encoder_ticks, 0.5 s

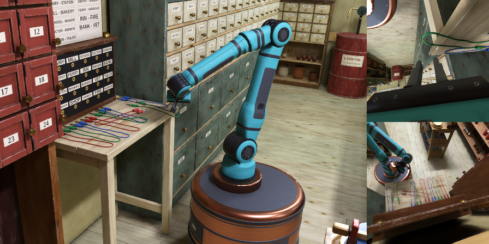R joints -49 -18 136 -43 91 129, 360 117 60, 28 -71 -64, 93 36 0, 26. Camera -354 1794 678, 35 -86 -36, -92 -39 4
1486,1839,3595,1564,3086,3515,26

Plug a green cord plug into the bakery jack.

1505,1948,3500,1581,3093,3545,26
